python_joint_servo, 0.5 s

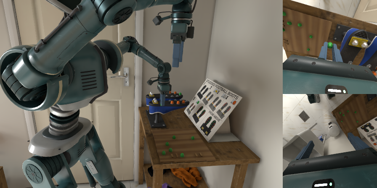R joints 129 2 -97 71 129 -97 69, 413 52 487, 0 0 -100, 0 100 0, 110. L joints 13 101 -32 123 88 -68 52, 310 417 182, 1 0 -100, -39 92 0, 16. Torso joints 437. Base. Camera 475 -613 583, -26 91 -32, 96 28 2
right.servo_j([2.247, 0.031, -1.699, 1.240, 2.243, -1.699, 1.208])
right.gripper.move(0.110)
left.servo_j([0.223, 1.757, -0.565, 2.146, 1.542, -1.182, 0.906])
left.gripper.move(0.016)
torso.move(0.437)
base.move(0.000, 0.000, 0.000)

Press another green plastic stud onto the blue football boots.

left.servo_j([0.291, 1.824, -0.542, 1.798, 1.763, -1.280, 0.494])
left.gripper.move(0.000)
